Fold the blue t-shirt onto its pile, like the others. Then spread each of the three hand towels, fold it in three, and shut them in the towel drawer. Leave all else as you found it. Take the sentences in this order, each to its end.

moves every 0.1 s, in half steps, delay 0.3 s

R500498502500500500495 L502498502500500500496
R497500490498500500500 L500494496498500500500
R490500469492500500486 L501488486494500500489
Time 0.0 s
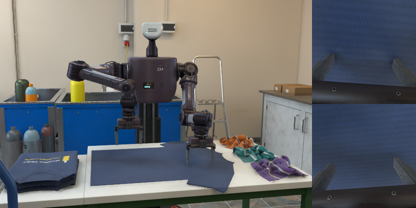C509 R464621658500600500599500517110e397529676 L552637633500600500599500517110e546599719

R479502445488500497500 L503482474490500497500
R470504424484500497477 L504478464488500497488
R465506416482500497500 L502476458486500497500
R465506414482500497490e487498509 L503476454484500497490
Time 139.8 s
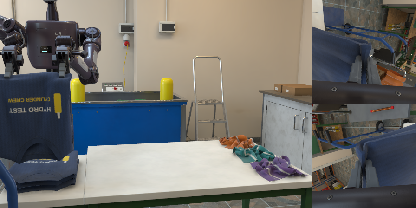C509 R355531566513564425489577563007e290459662 L405531574513564425511423437008e407535697

R507506456 L511504455494500500500
R507508456494500500500 L507508454494500500500
R509510456 L509512456494500500500
R508516458496500500500e552560497 L510516459494500500500
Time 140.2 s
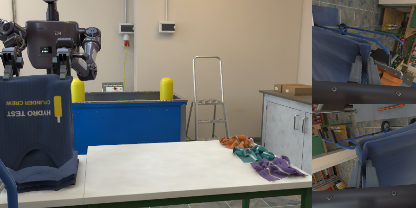C509 R358532555513561422490579561007e297466660 L408533563513562422510421439008e405529692

R506522464494500500500 L508522464494500500500
R502532472494500500500 L506528472494500500500
R501538488494500500500 L501536488
R498542504 L500542504
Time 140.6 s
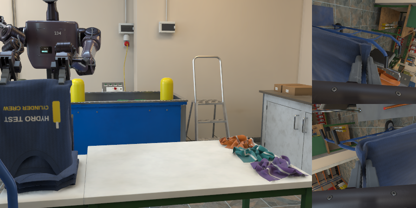C509 R360537545513559420490581558007e305476659 L410537553513559420510419442008e405521687

R495544512 L499548512
R495548516 L499546514
R495546520 L499546520
R494544526 L498544526e493518512
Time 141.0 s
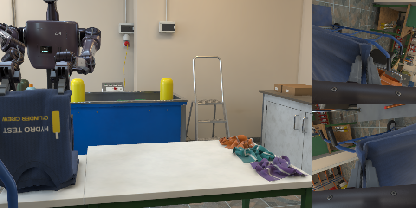C509 R360546543513557419490582556007e308484659 L410547551513558419510418443008e405521687

R492540532 L496540532e491526518
R490536537 L492534538
R489528543 L493528544
R491520548 L493520548
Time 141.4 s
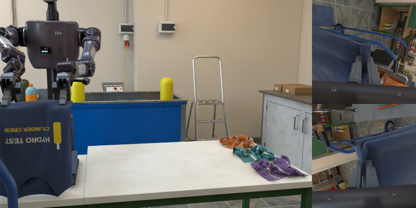C509 R360557547513557419490582556007e305487659 L410557555513558419510418443008e403528691

R491514552e476490497 L493516550
R491514552 L493516552
R491518550 L493518550498500500500
R491522548 L493522548
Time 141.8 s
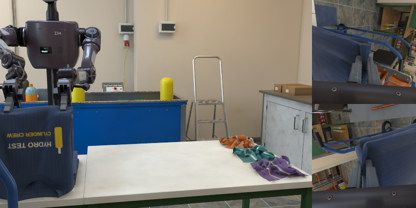C509 R358562556513557419491582556007e297485658 L408563565513558419510418443008e403538700

R491526546498500500500 L493524544498500500500
R494528542e478526501 L494526542496500500500
R494530540496500500500e484526501 L494530540
R492530540 L494532540
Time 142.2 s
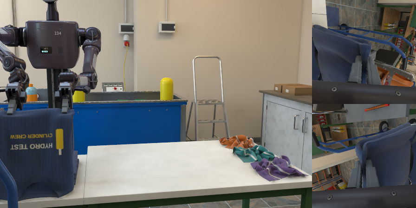C509 R356567566514557419491582556007e292485658 L406567575513557419509418444008e404546710

R494530542496500500500 L496532540496500500500
R494528538 L496528538
R495518524 L497516524
L499504510
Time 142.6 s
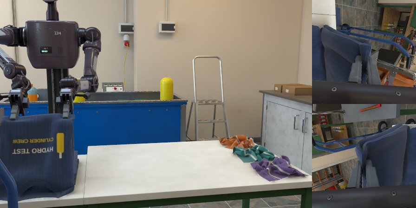C509 R355574575514555418491584554007e288488658 L405575583513555418509416446008e404551719

Le492498494
hold
hold
hold
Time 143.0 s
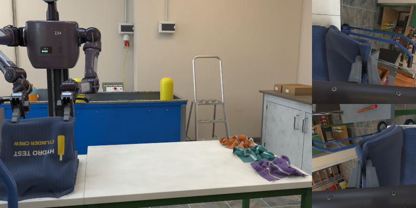C509 R354577577514555417491584554007e287489658 L405577586513555417509416446008e403552722

L500496504
R500498504
R502498504 L502496504
hold
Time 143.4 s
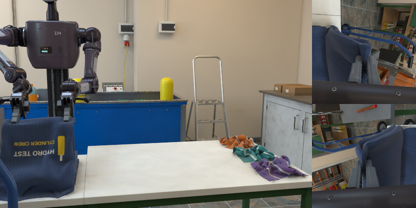C509 R354577577514555417491584554007e287489658 L405577586513555417509416446008e403552722

R500496502
hold
hold
hold
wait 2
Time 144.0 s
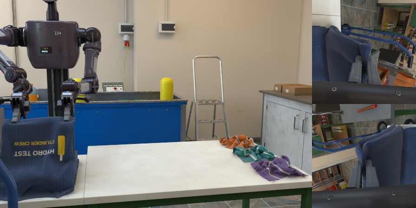C509 R354577577514555417491584554007e287489658 L405577586513555417509416446008e403552722

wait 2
R497512520498500500500 L497512520498500500500
R494526536496500500500 L494526536496500500500
R492532542e486532505 L494530542
R494530542496500500500e488532505 L496530542496498500500
R492532540496500500500e502520502 L496532540
R494532538496500500500e506518502 L494534538496500500500
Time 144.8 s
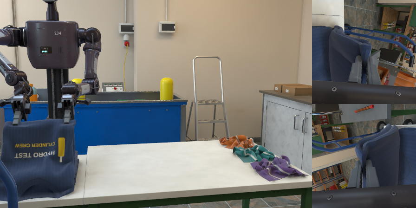C509 R354582583514553417491585553007e285493659 L404582592513553417509415447008e403555728

R496532538496500500500e500524504 L494530538
R494532540e496530506 L496532540496500500500
R492532540496500500500e498526506 L496532540
R492530540e506522504 L494530540496500500500
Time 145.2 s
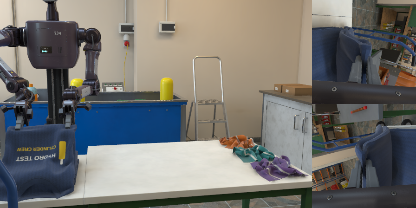C509 R352589591514551415492586551007e284497660 L402589600514551415509414449008e403557737

R494530542496500500500 L494530540
R494530542 L494532542498500500500
R494530540496500500500e506526506 L494530542496500500500
R494530540e508526506 L494528542
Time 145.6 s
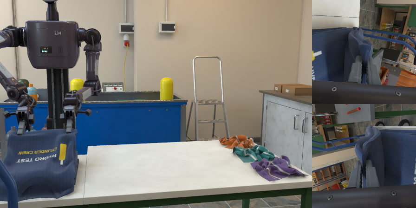C509 R351596600514550414492587549007e284501661 L401597608514550414508413451008e403558745

R492530542496500500500e510522507 L494528542496500500500
R494526542e514518505 L494528542
R493526544496500500500 L493528544496500500500
R493526544 L493526544
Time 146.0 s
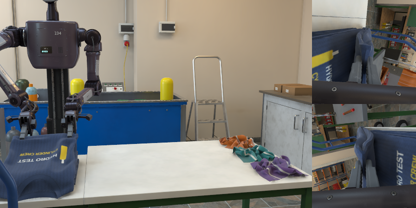C509 R349603608514548413493588547007e286506662 L400603617514548413508412453008e403559752

R493528544496500500500 L493528544496500500500
R494526542 L494526542
R493526544496500500500e505534514 L493526544498500500500
R492526542e491548521 L494524542496500500500
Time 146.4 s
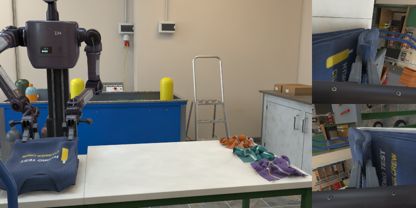C509 R348610617515546412493589545007e290510663 L398610626514546412508411455008e404559759

R492520532e491540519 L494518532
R495510520e495524512 L495510522
R497504510e496516508
R500500504498500502500
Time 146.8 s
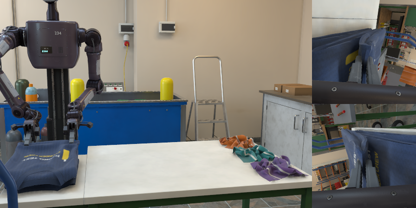C509 R347615626514545412493590544007e290518666 L397615634514544411508410457008e403558765

R500498502
hold
hold
L500498504
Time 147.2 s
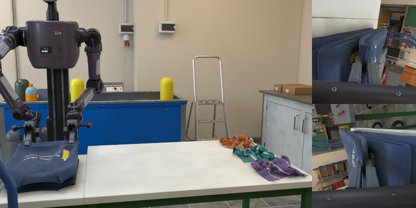C509 R346616627514544411492590543007e289519667 L397616635514544411508410457008e403558766

L500500504
hold
hold
hold
R498502506 L500502508
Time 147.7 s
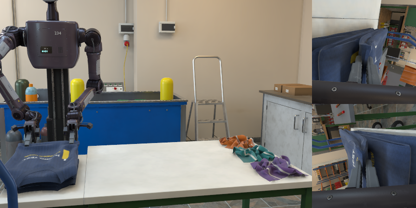C509 R346616627514544411492590543007e289519667 L397616635514544411508410457008e403558766

R495504514e496512506 L497506514
R495508520e493520512 L495510520
R495512524e495524516 L495510524
R494512526e497524516 L494512526
R494512526e497524516 L496512526
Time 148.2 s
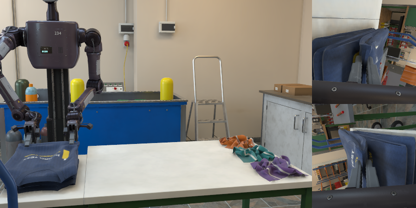C509 R346617629514544411492590543007e289522668 L396617637514544411508410457008e403558767

R494510526e497524516 L496512526
R496510526e497522516 L497510524
R497506520e497516512 L497506520
R497502512498500498507e498510508 L497504514500500500506
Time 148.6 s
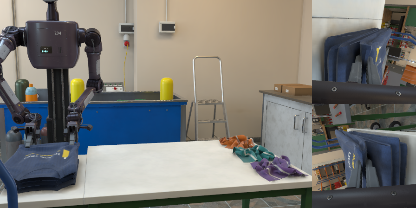C509 R345620634514544411492590543007e288527671 L395620642514544411508410457008e403557770

Re496506506
R500498504500500500510 L500498502500500498510
R500496502500500502506e492506506 L500496502500500500505
R500496502500500500509e490508507 L500496502
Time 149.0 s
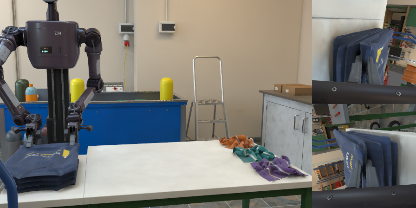C509 R344621637515544411493590543007e288529673 L394622645514544411508410456008e403556772

Re492506506 L500496502
R500496502500500500506 L500496502498500500505
Re492508506
L500498502
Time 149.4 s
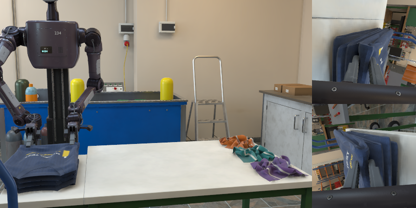C509 R344621637515544411493590543017e287530674 L394621645514544411508410456016e403556772

hold
hold
hold
hold
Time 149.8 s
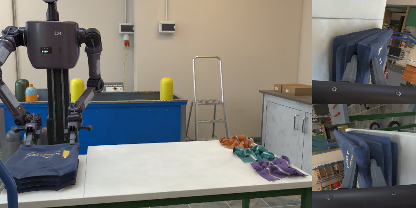C509 R344621637514544411493590543023e286531675 L394621645514544411507410457023e403556772

hold
R500498504 L500498502
R499498512e496506508 L497498510502500500500
R497498522502500500500e491510510 L497498522
R494498532504500500500e487510509 L496496534504500500500
R494494540504500500500e487510511 L494496540506500500500
R494490542504500502500e485510513 L492492540506500500500
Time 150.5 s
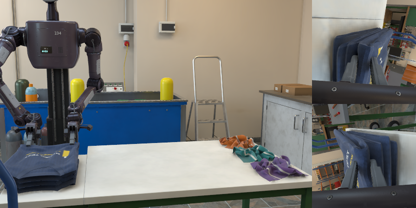C509 R344621639514545412493589544023e285532676 L394621647514544412507410456023e403556774

R492490540508500502503e479508511 L494488540506500500503
R492486532514500503500e460496506 L498484534514500503500
R492480526520500503505e442486505 L500478526520500503505
R489472519522500503500e427482508 L505472520522500503500
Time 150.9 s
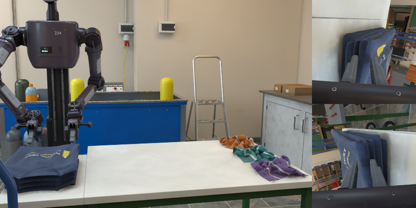C509 R342619647514549414492587548023e282534678 L393619656514549414508413452023e404553781

R487468513522500503500e423480514 L509470517522500503507
R487464509520500503500e427478516 L511466513522500503500
R488464505518500503500e435476516 L511466511518500503500
R490474503512500501500 L508474508512500503500
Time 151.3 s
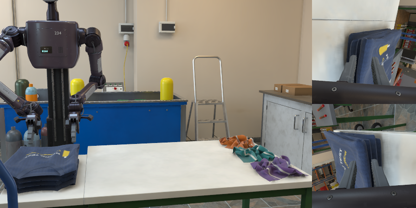C509 R340614651512563423490578562028e267531680 L394614660513562423510422438030e405551785

R494484504506500500503 L506484504508500502500e492500498
R498492504504500500500
hold
hold
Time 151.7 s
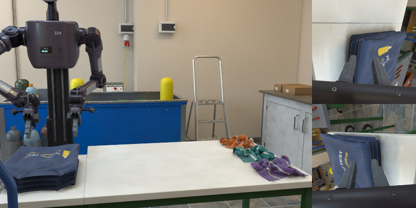C509 R338608652511570430489571569028e257527683 L395608662511570430511429431030e404551786

L500498502
hold
hold
hold
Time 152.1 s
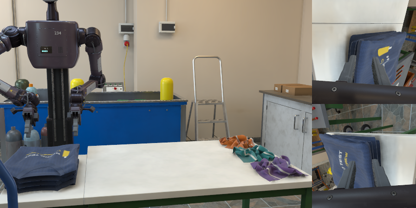C509 R338608652511571430489571570031e256527684 L395608662511571430511429430030e404551786

hold
hold
R502500502 L502500500
hold
R502500502
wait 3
B496507500
B490518499
B484530499
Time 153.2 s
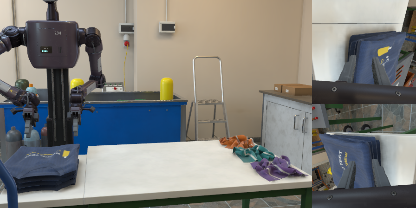C509 R338608652511571430489571570031e256527684 L396608661511571430511429430030e404551786

B478540499
B474548499
B472552499
B471553499
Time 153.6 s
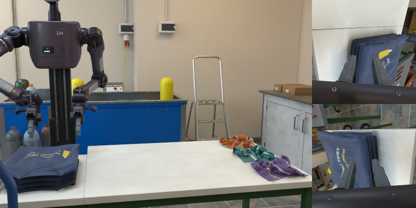C509 R345608658512571430489571570031e267527692 L403608667511571430511429430030e415551795

B472550499
B476544499
B481535499
B487525500
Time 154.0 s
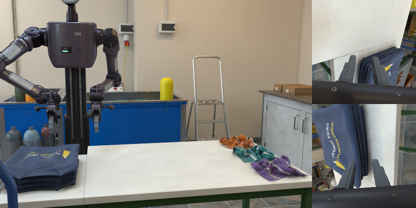C509 R366608675511571430489571570031e287527709 L424608684511570430511429430030e435551810

B493513500
B498505500
B501506500
B503513500
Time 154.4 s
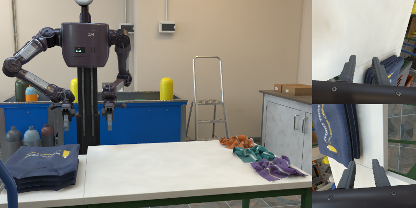C509 R379608685511571430489571570031e297527717 L437608694510570430511429430030e446551818

B503521499
B503529499
B504536500
B505541500
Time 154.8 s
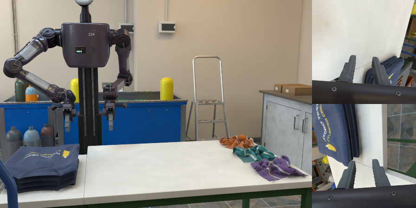C509 R381608684511571430490571570031e303527717 L439608693511571430510429430030e451551818

B506546500
B506550499
B507555499
B508559499
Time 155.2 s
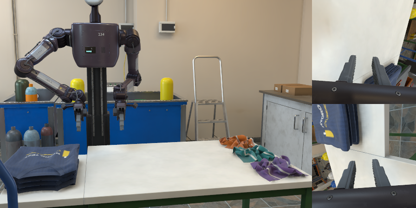C509 R399608685511571430489571570031e320527718 L457608695511571430511429430030e469551819

B508562499
B508564499
B508565500
B508566500
